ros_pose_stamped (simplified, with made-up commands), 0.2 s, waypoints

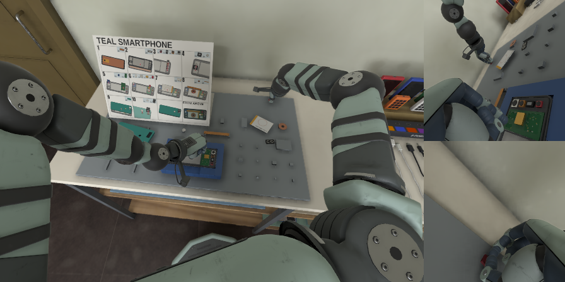R 624 -464 11, 0 -1 -100, 80 -60 1, 0, tips 15 36 89, 16 45 91, 6 37 58, -8 34 52. L 428 -89 72, 13 -25 -96, -44 85 -28, 0, tips 18 -37 67, 15 -40 105, 5 -36 62, -8 -33 56. Base. Head -18 57. Camera 121 -23 630, 51 -16 -84, -31 -95 0
right_pose: {position: {x: 0.6239, y: -0.4636, z: 0.0112}, orientation: {x: 0.895, y: 0.446, z: 0.000, w: 0.004}}
right_gripper: {position: 0.0000}
right_thumb: {thumb_x: 0.0147, thumb_y: 0.0357, thumb_z: 0.0892}
right_index: {index_x: 0.0163, index_y: 0.0452, index_z: 0.0911}
right_middle: {middle_x: 0.0055, middle_y: 0.0367, middle_z: 0.0579}
right_ring: {ring_x: -0.0080, ring_y: 0.0338, ring_z: 0.0521}
left_pose: {position: {x: 0.4280, y: -0.0889, z: 0.0718}, orientation: {x: -0.237, y: 0.961, z: -0.139, w: 0.036}}
left_gripper: {position: 0.0000}
left_thumb: {thumb_x: 0.0175, thumb_y: -0.0372, thumb_z: 0.0673}
left_index: {index_x: 0.0147, index_y: -0.0401, index_z: 0.1046}
left_middle: {middle_x: 0.0049, middle_y: -0.0363, middle_z: 0.0624}
left_ring: {ring_x: -0.0082, ring_y: -0.0334, ring_z: 0.0561}
base: {forward: 0.0000, left: 0.0000, turn_left: 0.000}
head: {pan: -0.310, tilt: 1.001}

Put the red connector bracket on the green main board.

right_pose: {position: {x: 0.6237, y: -0.4629, z: 0.0123}, orientation: {x: 0.895, y: 0.446, z: 0.000, w: 0.004}}
right_gripper: {position: 0.0036}
right_thumb: {thumb_x: 0.0146, thumb_y: 0.0270, thumb_z: 0.0902}
right_index: {index_x: 0.0152, index_y: 0.0522, index_z: 0.0911}
right_middle: {middle_x: 0.0055, middle_y: 0.0367, middle_z: 0.0620}
right_ring: {ring_x: -0.0081, ring_y: 0.0338, ring_z: 0.0552}
left_pose: {position: {x: 0.4281, y: -0.0890, z: 0.0717}, orientation: {x: -0.236, y: 0.962, z: -0.134, w: 0.033}}
left_gripper: {position: 0.0001}
left_thumb: {thumb_x: 0.0176, thumb_y: -0.0373, thumb_z: 0.0676}
left_index: {index_x: 0.0147, index_y: -0.0400, index_z: 0.1048}
left_middle: {middle_x: 0.0049, middle_y: -0.0361, middle_z: 0.0625}
left_ring: {ring_x: -0.0082, ring_y: -0.0332, ring_z: 0.0563}
base: {forward: 0.0000, left: -0.0002, turn_left: 0.001}
head: {pan: -0.307, tilt: 1.000}
